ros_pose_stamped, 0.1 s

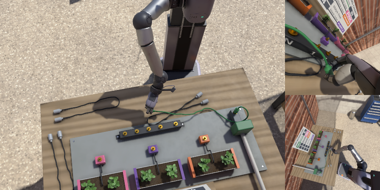R 583 -272 899, 11 -14 -98, 90 -40 16, 16, tips 14 26 104, 19 55 105, 5 54 105, -8 36 47. Base. Camera 1167 -324 2263, -44 1 -90, 2 100 0
pose: {position: {x: 0.5827, y: -0.2721, z: 0.8986}, orientation: {x: 0.838, y: 0.538, z: 0.008, w: 0.088}}
gripper: {position: 0.0158}
thumb: {thumb_x: 0.0138, thumb_y: 0.0265, thumb_z: 0.1042}
index: {index_x: 0.0195, index_y: 0.0552, index_z: 0.1053}
middle: {middle_x: 0.0050, middle_y: 0.0545, middle_z: 0.1054}
ring: {ring_x: -0.0082, ring_y: 0.0357, ring_z: 0.0470}
base: {forward: 0.0000, left: 0.0000, turn_left: 0.000}

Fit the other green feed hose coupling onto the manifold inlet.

pose: {position: {x: 0.5821, y: -0.2599, z: 0.9217}, orientation: {x: 0.865, y: 0.488, z: 0.107, w: 0.052}}
gripper: {position: 0.0011}
thumb: {thumb_x: 0.0149, thumb_y: 0.0448, thumb_z: 0.0979}
index: {index_x: 0.0185, index_y: 0.0468, index_z: 0.1030}
middle: {middle_x: 0.0045, middle_y: 0.0443, middle_z: 0.1013}
ring: {ring_x: -0.0082, ring_y: 0.0358, ring_z: 0.0468}
base: {forward: 0.0001, left: -0.0001, turn_left: 0.000}
